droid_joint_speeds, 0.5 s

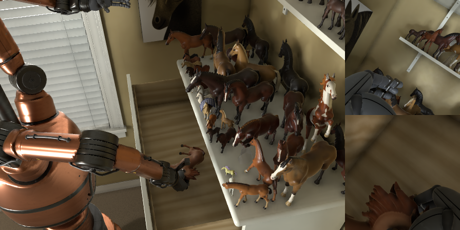R joints 25 62 12 97 -7 0 78, 561 -148 1111, 36 82 -44, 22 -53 -82, 17, tips 13 27 103, 15 57 105, 3 56 104, -11 49 101. L joints 31 -24 5 132 100 39 -42, 408 256 1644, 62 -78 -11, -78 -62 -1, 81, tips 13 10 103, 18 -89 104, 3 -89 105, -11 -90 102. Torso joints 457. Camera 425 -878 2100, 10 73 -67, 98 -18 -5

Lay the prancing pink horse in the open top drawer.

[0.13, 0.41, 0.17, -0.55, 0.16, 0.54, 0.08, 0.97, -0.002, -0.001, 0.001, 0.000, -0.001, -0.002, 0.000, 0.000, 0.000, 0.000, 0.000, 0.000, 0.00, 0.00, 0.00, 0.00, 0.00, 0.00, 0.00, 0.00, 0.000, 0.000, 0.000, 0.000, 0.000, 0.000, 0.000, 0.000, 0.000, 0.000, 0.000, 0.000, 0.000]
